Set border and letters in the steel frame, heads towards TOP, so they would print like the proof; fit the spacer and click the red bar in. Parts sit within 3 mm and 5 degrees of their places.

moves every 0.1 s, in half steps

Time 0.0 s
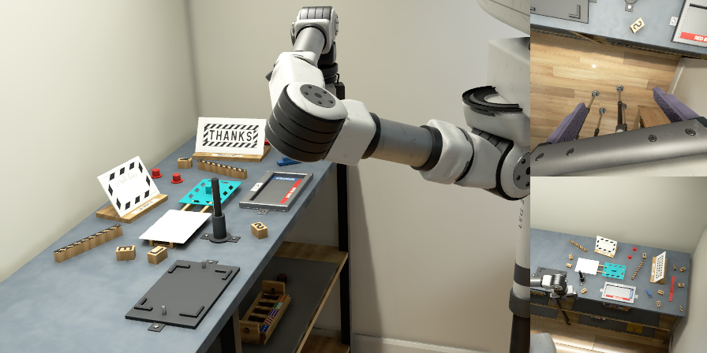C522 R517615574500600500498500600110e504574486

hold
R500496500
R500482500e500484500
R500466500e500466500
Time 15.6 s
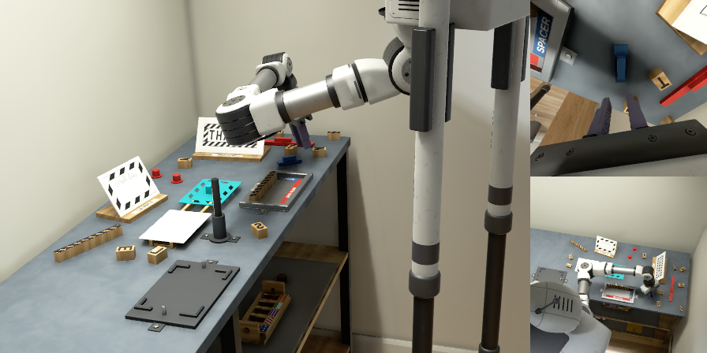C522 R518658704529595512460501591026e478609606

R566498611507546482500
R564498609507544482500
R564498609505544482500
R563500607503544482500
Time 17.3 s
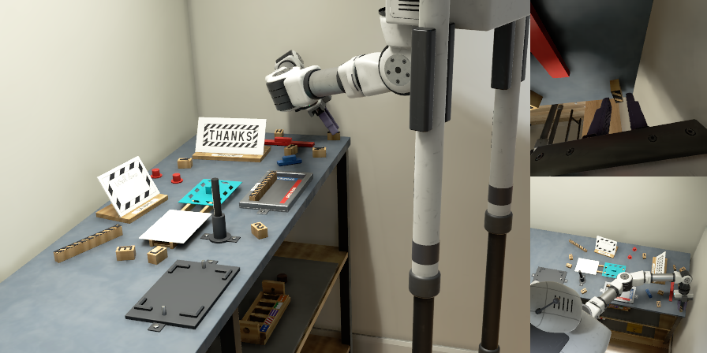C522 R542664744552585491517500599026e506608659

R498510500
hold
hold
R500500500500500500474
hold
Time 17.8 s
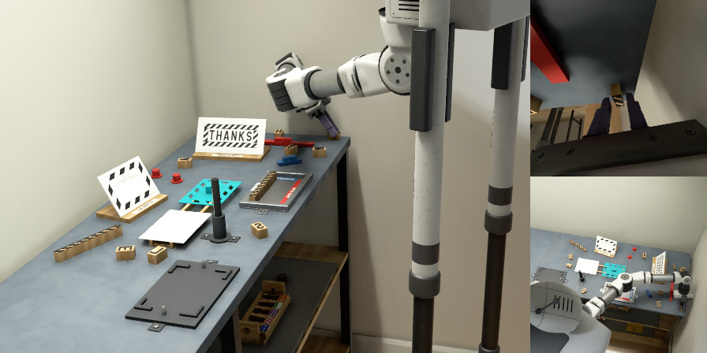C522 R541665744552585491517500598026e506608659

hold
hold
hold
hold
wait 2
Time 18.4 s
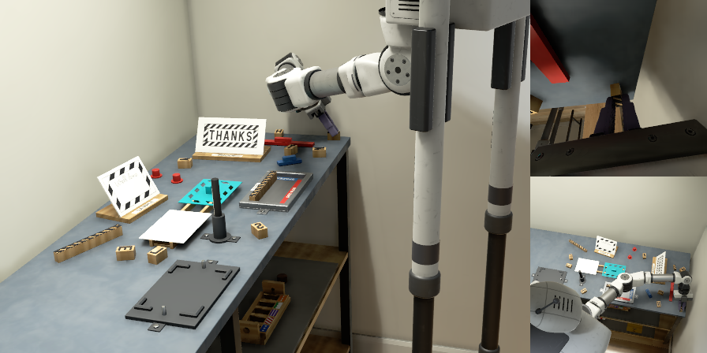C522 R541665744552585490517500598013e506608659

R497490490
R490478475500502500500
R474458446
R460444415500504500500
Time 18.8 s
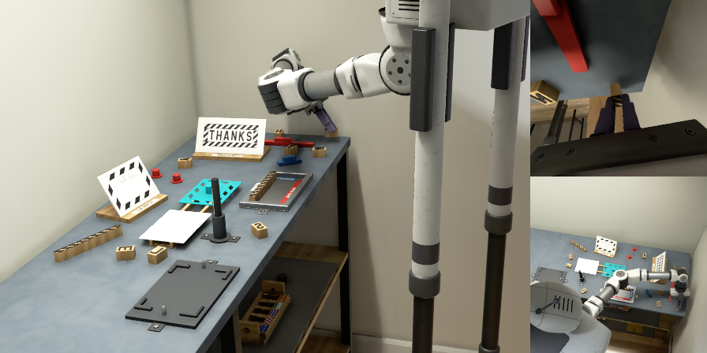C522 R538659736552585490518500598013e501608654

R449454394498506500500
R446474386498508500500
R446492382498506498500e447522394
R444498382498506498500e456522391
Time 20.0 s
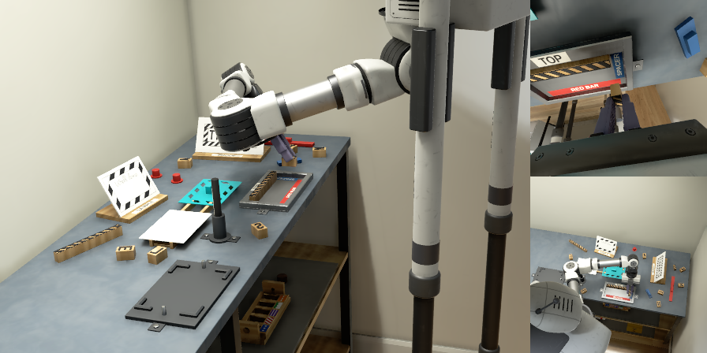C522 R504654665550585484531500595013e477605586

R444500382498506498500e507452394
R444498384498506498500e517464399
R448502390500506500500e520462409
R453506400500506500500e519452423
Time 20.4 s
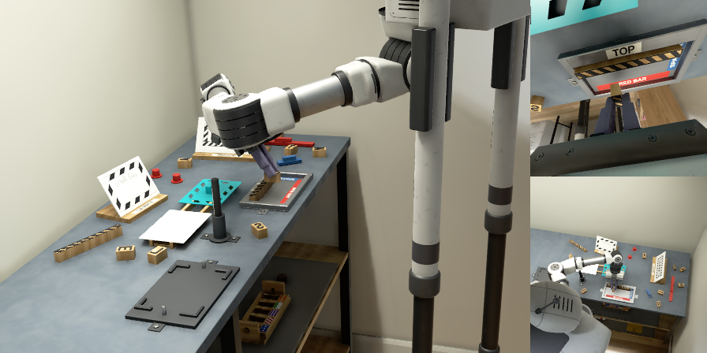C522 R493655641549585482535500594013e480597565

R467512427e513464453
R481516459e510492475
R491514485
hold
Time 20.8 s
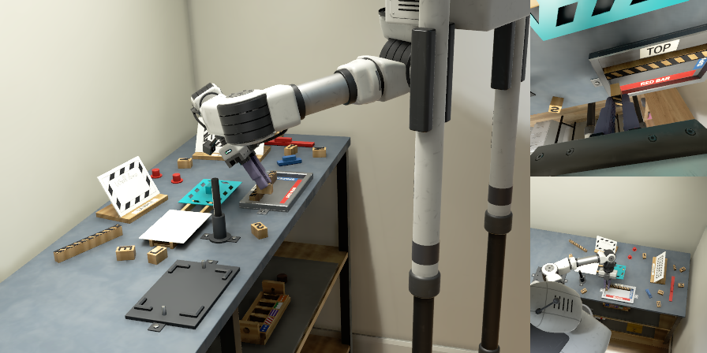C522 R489657634550585481536500593013e482593558

R500500500500502500500
R502500500
hold
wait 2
R500502500
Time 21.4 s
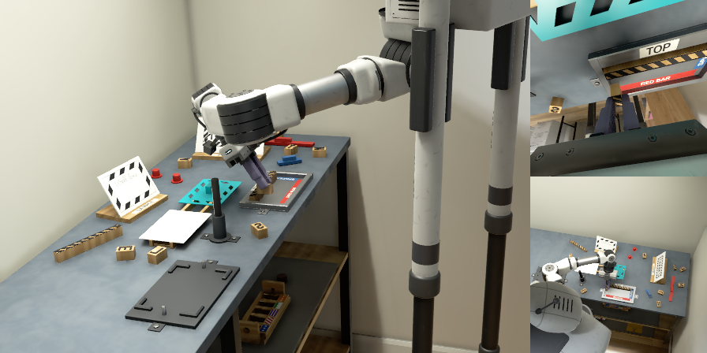C522 R489657634549585481536500593013e482593558

R500504500
R498508500
R498512500
R498512500
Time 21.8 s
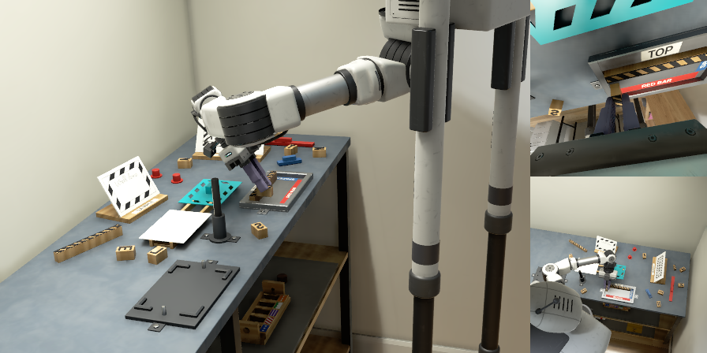C522 R489659634550585481536500593013e482594558

R500512500
R498512500
R498512500
R498512500
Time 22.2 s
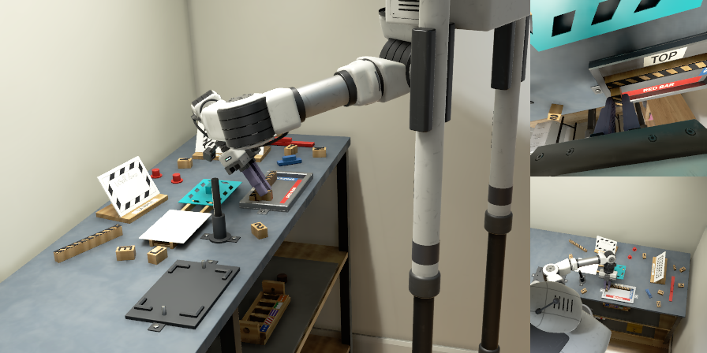C522 R489661634550585481536500593013e482595558

R500512500
R498510498
R494508498
R490506497
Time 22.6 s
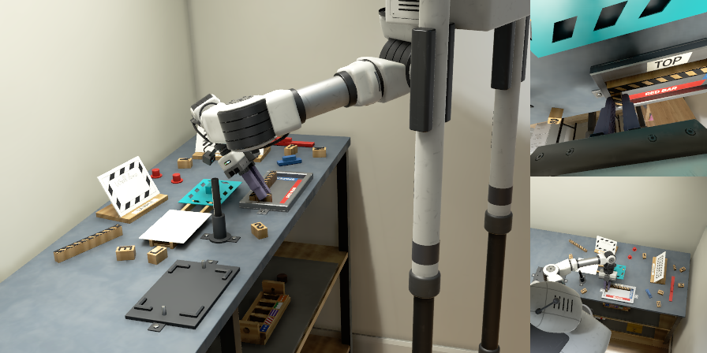C522 R488663633550585481536500593013e482596559

R494506500
R498504500500500502510
R498504500500500502508
hold
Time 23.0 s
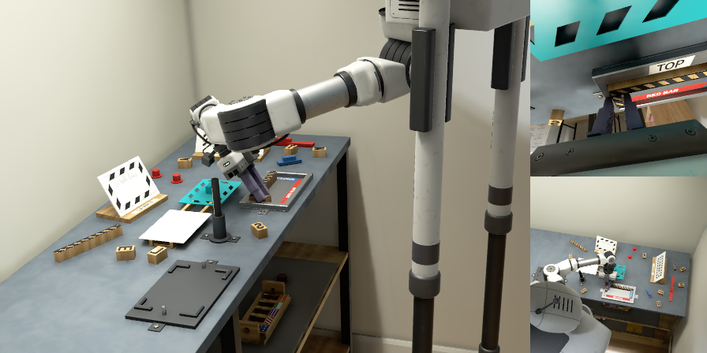C522 R487664633549585481536500593023e482596559

hold
hold
hold
hold
hold
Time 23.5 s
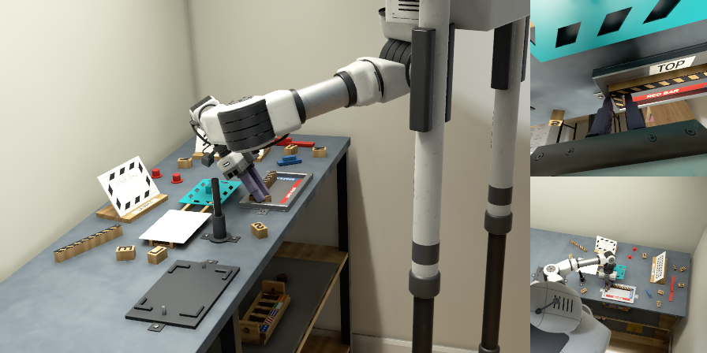C522 R487664633549585481536500593021e482596559

R500486500
R500474500500500500506
R500464498
R501464492500496504527
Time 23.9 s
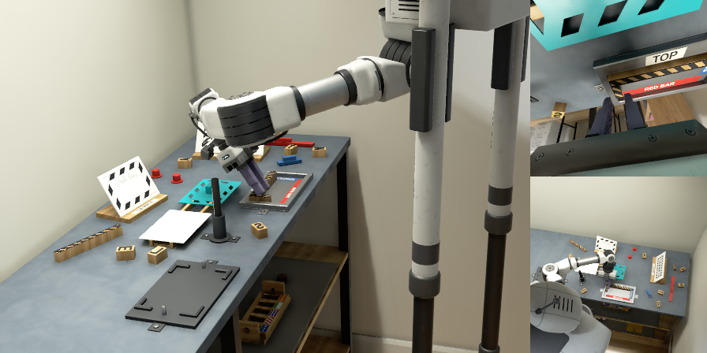C522 R487659633549585481536500593021e482594558

R498476470503480514500
R496494440506460526500
R493504405507442541500
R490504385504430550500
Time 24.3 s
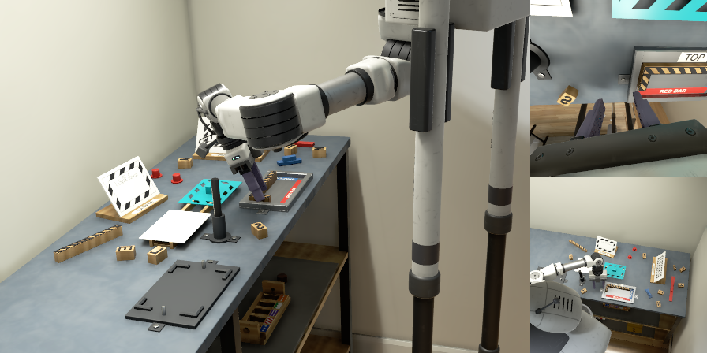C522 R486658618532595497505501600048e493589539

R491506377498426554500e640472364
R492508383492432550500
R494512413492450533500
R496516450493472520500
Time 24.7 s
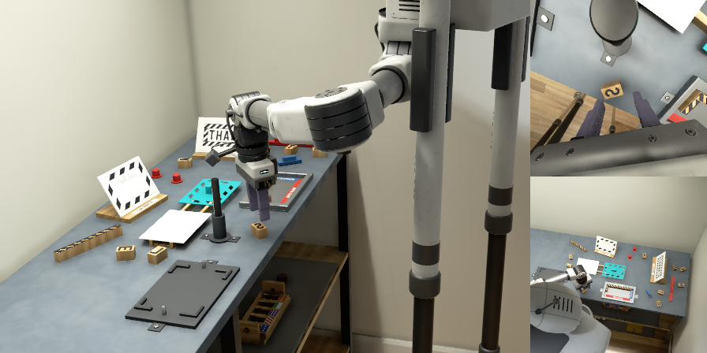C522 R484659598502600501463500593048e519584516

R497514480495488508500
hold
hold
R500500500
R500502500
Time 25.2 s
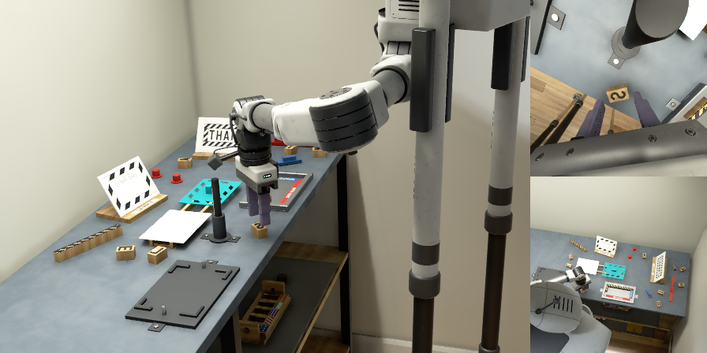C522 R484661596500600500460500592048e521584515

R500510500
R500518500
R500524500500498500500
R500524498
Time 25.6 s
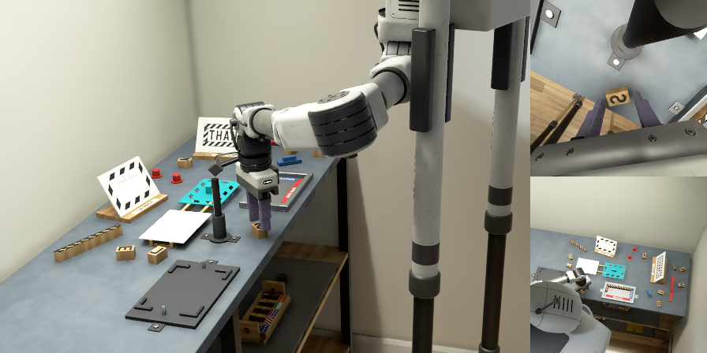C522 R484665596500600500460500591048e520585515

R500520500
R500512500
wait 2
R500500500500500500475
hold
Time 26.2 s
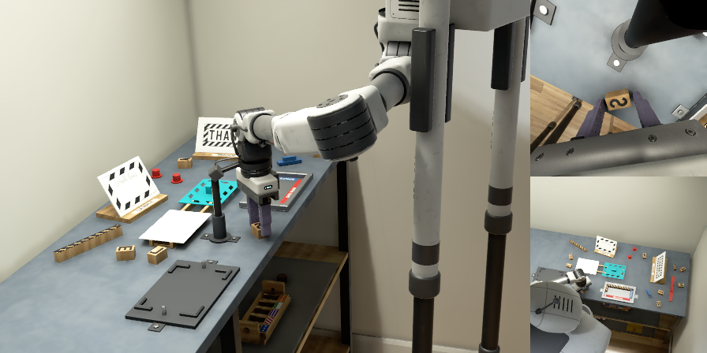C522 R484667596500600500460500591048e520587516

hold
hold
hold
hold
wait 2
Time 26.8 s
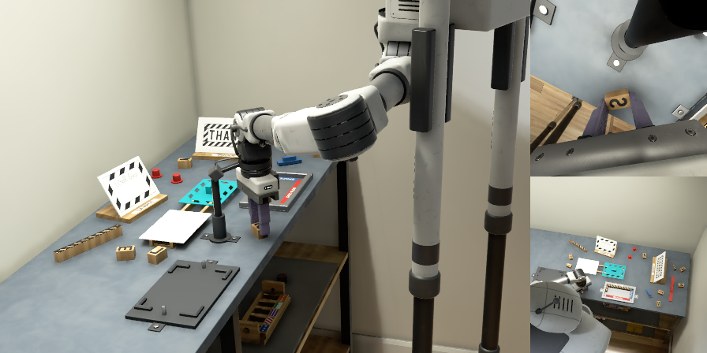C522 R484667596500600500459500591035e520587516

R501490510500494500500
R504476526500486500500
R510456563500468500500e454504527
R515444595500450500500e424512553
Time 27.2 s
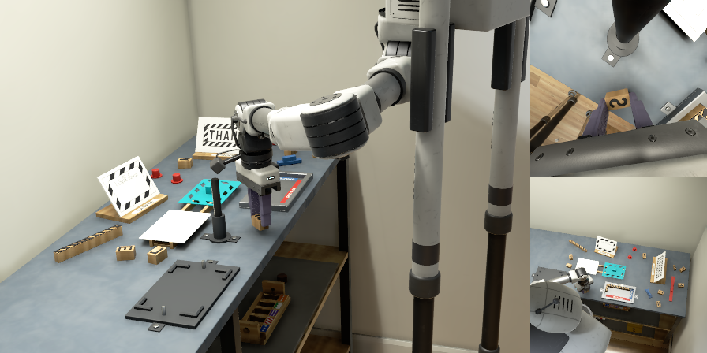C522 R485662602500600500449500586035e516587518

R520456618500438500500
R521478624500434500500
R522496620500434500500
R520506610500440500500
